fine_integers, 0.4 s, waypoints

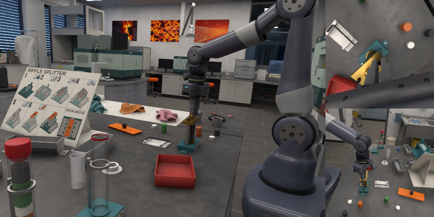R 410 -64 131, 1 0 -100, -37 -93 0, 9. Base. Camera 126 781 341, 44 -87 -22, -89 -46 5
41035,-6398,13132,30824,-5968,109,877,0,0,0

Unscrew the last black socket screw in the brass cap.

40956,-6357,13102,30042,9184,-31,0,-15,-2,-1
